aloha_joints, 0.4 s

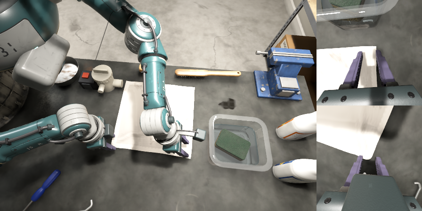R joints 68 5 -90 80 69 -79 17, 322 41 834, 2 11 -99, 87 -50 -4, 32. L joints 68 21 -82 57 48 -76 -93, 491 216 835, 29 28 -92, 70 -71 1, 32. Torso joints 557. Camera 539 72 1411, -35 27 -90, 63 78 -1
[1.184, 0.368, -1.423, 1.003, 0.842, -1.328, -1.631, 0.40, 1.193, 0.079, -1.565, 1.402, 1.210, -1.374, 0.292, 0.40, 0.557]

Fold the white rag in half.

[1.187, 0.365, -1.431, 1.019, 0.823, -1.343, -1.607, 0.40, 1.201, -0.043, -1.557, 1.260, 1.209, -1.484, 0.525, 0.40, 0.557]
